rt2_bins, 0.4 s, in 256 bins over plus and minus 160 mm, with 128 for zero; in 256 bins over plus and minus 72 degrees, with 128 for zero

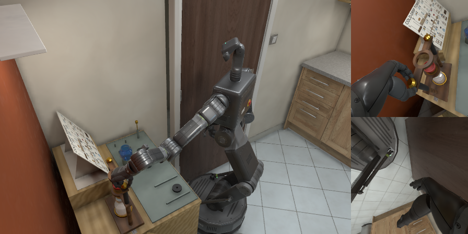R 91 -196 717, -81 -41 -42, 54 -26 -80, 96, tips 15 -12 123, 21 106 124, 4 106 125, -13 107 122, -28 104 102. L 174 791 1115, 0 0 -100, -94 -34 0, 24, tips 17 -26 124, 24 -66 126, 7 -65 125, -10 -43 56, -22 -42 51. Base. Camera -423 1314 2055, 42 -68 -59, -85 -53 0

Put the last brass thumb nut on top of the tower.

0 128 128 128 128 128 128 0 128 128 128 128 128 128 128 128 128 128 128 128 128 128 128 128 128 128 128 128 213 175 127 131 128 128 125 128 128 125 128 128 128 128 128 128 128 128 128 128
